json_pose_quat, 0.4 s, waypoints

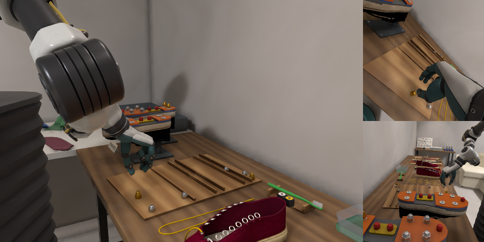R 172 -374 90, 0 -2 -100, 72 -70 1, 22, tips 15 28 124, 24 65 125, 6 65 125, -10 40 66, -21 39 59. Base. Camera -602 -577 418, 97 10 -24, 10 -99 -1
{"arm": {"position": [0.172, -0.374, 0.090], "rotation": [0.007, 0.921, 0.388, -0.004], "gripper": 0.022, "thumb": [0.015, 0.028, 0.124], "index": [0.024, 0.065, 0.125], "middle": [0.006, 0.065, 0.125], "ring": [-0.010, 0.040, 0.066], "little": [-0.021, 0.039, 0.059]}, "base": [0.000, 0.000, 0.000]}

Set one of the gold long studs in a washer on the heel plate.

{"arm": {"position": [0.152, -0.375, 0.048], "rotation": [0.002, 0.931, 0.364, 0.001], "index": [0.024, 0.066, 0.125], "ring": [-0.010, 0.040, 0.065], "little": [-0.021, 0.038, 0.058]}}
